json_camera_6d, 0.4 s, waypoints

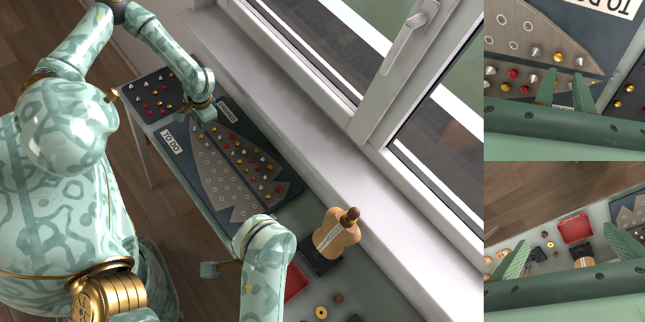R 19 228 740, -8 49 87, -44 -80 42, 110. L -127 -117 1205, -5 46 89, -59 -73 35, 25. Base. Camera 1847, 7 -49 -87
{"right": {"position": [0.019, 0.228, 0.740], "rotation": [-0.897, 0.347, -0.275, -0.437, -0.798, 0.415], "gripper": 0.110}, "left": {"position": [-0.127, -0.117, 1.205], "rotation": [-0.807, 0.505, -0.306, -0.588, -0.729, 0.350], "gripper": 0.025}, "base": [0.000, 0.000, 0.000]}

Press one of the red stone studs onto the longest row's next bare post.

{"right": {"position": [0.019, 0.228, 0.741], "rotation": [-0.897, 0.347, -0.275, -0.437, -0.798, 0.416], "gripper": 0.110}, "left": {"position": [-0.177, -0.239, 1.272], "rotation": [-0.808, 0.549, -0.213, -0.588, -0.731, 0.348], "gripper": 0.025}, "base": [0.000, 0.000, 0.000]}
